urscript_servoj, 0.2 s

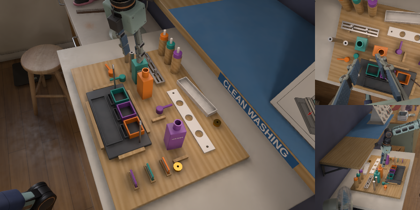R joints -13 28 -12 77 9 64 -10, 629 57 196, 20 5 -98, 17 -99 -1, 46. Torso joints 307. Base. Camera 250 -398 671, 48 41 -78, 72 -69 8
servoj([-0.2256, 0.4911, -0.2150, 1.3405, 0.1523, 1.1196, -0.1752])
rq_move(170)
set_torso([0.307])
set_base([0.000, 0.000, 0.0000])

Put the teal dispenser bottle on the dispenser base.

servoj([-0.2392, 0.5490, -0.2024, 1.2896, 0.1571, 1.0644, -0.1664])
